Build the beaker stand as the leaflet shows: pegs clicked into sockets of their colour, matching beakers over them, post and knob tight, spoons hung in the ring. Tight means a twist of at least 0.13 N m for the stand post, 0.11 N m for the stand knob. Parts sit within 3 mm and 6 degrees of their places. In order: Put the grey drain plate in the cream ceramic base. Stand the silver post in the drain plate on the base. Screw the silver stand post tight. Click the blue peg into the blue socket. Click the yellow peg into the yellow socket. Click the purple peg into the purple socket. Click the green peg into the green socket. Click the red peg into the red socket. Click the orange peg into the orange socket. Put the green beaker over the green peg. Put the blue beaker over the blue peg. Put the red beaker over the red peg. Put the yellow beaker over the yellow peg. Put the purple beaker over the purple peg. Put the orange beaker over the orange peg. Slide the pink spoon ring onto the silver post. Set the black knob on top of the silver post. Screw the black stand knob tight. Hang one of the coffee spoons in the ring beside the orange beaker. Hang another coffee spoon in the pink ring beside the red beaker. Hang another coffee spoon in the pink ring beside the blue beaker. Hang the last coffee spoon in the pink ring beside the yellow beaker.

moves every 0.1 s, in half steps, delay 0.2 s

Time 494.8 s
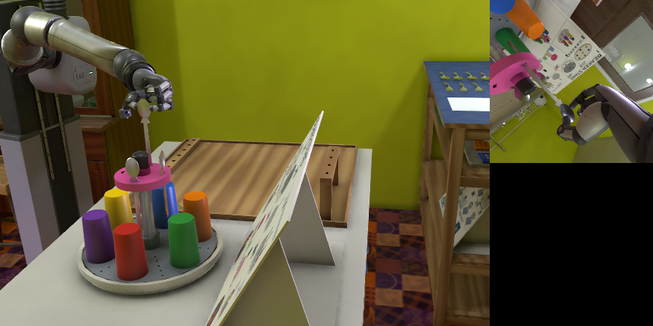C522 R450565484480510403598508480009t514523590i515553592m505537558r492535551e374536567

hold
hold
R498506504500498500500
R498518504500496500500
R496540504500494500500
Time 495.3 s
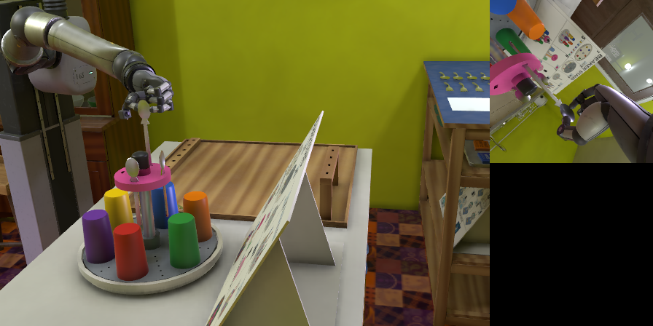C522 R450565484480510403598508480009t514523590i515553592m505537558r492535551e374536567

R496556504500492500500
R496568504500490500500
R496572504500490500500
R498566504500490500500
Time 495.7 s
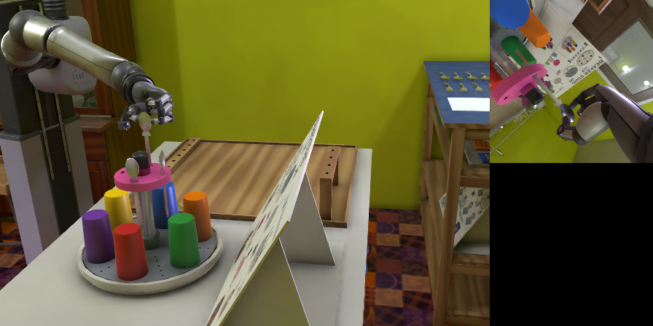C522 R450572484483510402598509484009t514523590i515553592m505537558r492535551e374538566

R498554504
R498536504
R498522502
hold
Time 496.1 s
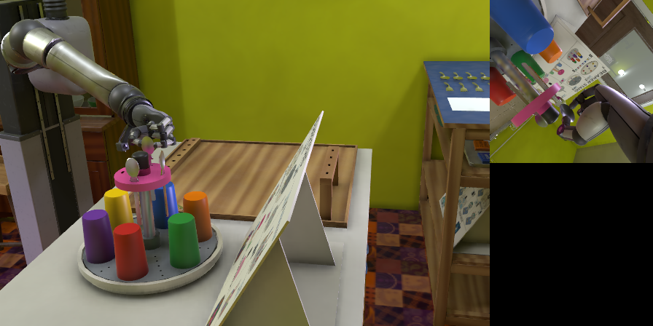C522 R450583484488510401599509489009t514523590i515553592m505537558r492535551e373543564

hold
hold
hold
Rt500499500i500499499
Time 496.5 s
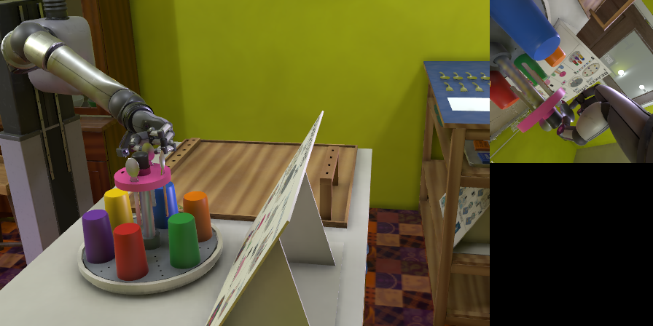C522 R450585484488510401599508489009t514523590i515553592m505537558r492535551e374545564

Rt500495501i500504499m500500502r500499502
Rt499492500i499510499m500500504r500499504
Rt499492501i499511500m500500504r500499504
Rt499495500m500500503
